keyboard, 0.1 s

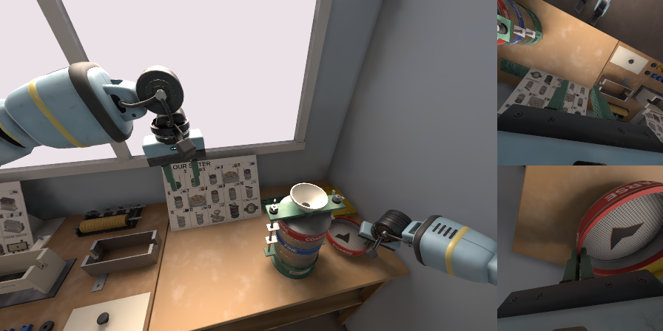R 472 645 390, 18 94 30, -85 -1 53, 4. L -152 274 320, -1 100 0, -93 -1 -37, 42. Base. Camera 697, 0 57 82, 100 0 0

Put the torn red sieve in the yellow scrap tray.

R> a3 r13 w16 e4 x4
